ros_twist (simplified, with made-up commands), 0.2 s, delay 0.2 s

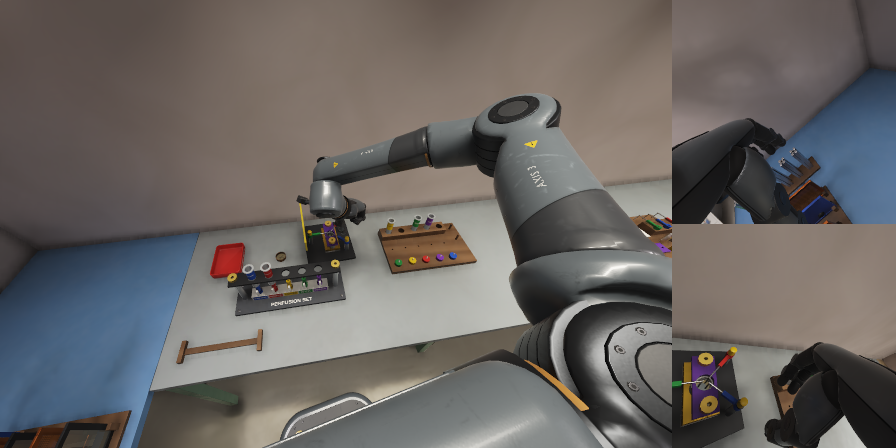R 573 -207 184, -3 -9 -100, 60 -80 5, 43, tips 17 17 123, 26 77 124, 6 76 124, -13 40 67. L 347 602 356, 0 1 -100, -23 -97 -1, 96, tips 17 13 122, 29 -106 123, 6 -107 125, -18 -107 121. Base. Head -17 48. Camera 126 -24 721, 64 -20 -74, -30 -95 0

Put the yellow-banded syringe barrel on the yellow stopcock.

right_twist: {linear: {x: 0.063, y: -0.256, z: -0.031}, angular: {x: 0.00, y: 0.00, z: 0.00}}
right_gripper: {position: 0.043}
right_thumb: {thumb_x: 0.000, thumb_y: 0.000, thumb_z: 0.000}
right_index: {index_x: 0.000, index_y: 0.000, index_z: 0.000}
right_middle: {middle_x: 0.000, middle_y: 0.000, middle_z: 0.000}
right_ring: {ring_x: 0.000, ring_y: 0.000, ring_z: 0.000}
left_twist: {linear: {x: 0.000, y: 0.000, z: 0.000}, angular: {x: 0.00, y: 0.00, z: 0.00}}
left_gripper: {position: 0.096}
left_thumb: {thumb_x: 0.000, thumb_y: 0.000, thumb_z: 0.000}
left_index: {index_x: 0.000, index_y: 0.000, index_z: 0.000}
left_middle: {middle_x: 0.000, middle_y: 0.000, middle_z: 0.000}
left_ring: {ring_x: 0.000, ring_y: 0.000, ring_z: 0.000}
cmd_vel: {linear: {x: 0.000, y: 0.000}, angular: {z: 0.00}}
head: {pan: 0.00, tilt: 0.00}
